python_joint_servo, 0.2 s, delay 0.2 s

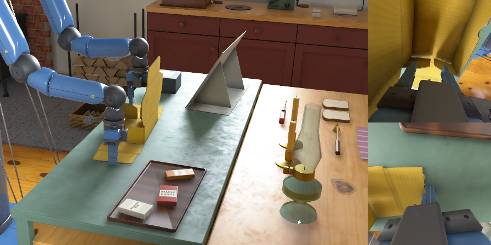R joints 5 17 68 -4 -87 -13, 524 -275 13, -3 -7 -100, 14 -99 7, 0. L joints -15 16 82 0 -97 -75, 523 100 80, 2 0 -100, -100 0 -2, 64. Torso joints 768. Base. Camera 1000 -1732 819, -15 91 -40, 98 17 3
right.servo_j([0.093, 0.302, 1.189, -0.078, -1.521, -0.224])
right.gripper.move(0.000)
left.servo_j([-0.255, 0.284, 1.426, -0.007, -1.694, -1.312])
left.gripper.move(0.064)
torso.move(0.768)
base.move(0.000, 0.000, 0.000)

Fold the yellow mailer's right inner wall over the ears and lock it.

right.servo_j([0.110, 0.132, 1.437, -0.002, -1.364, -0.240])
left.servo_j([-0.251, 0.288, 1.388, 0.001, -1.674, -1.316])
left.gripper.move(0.065)
torso.move(0.767)
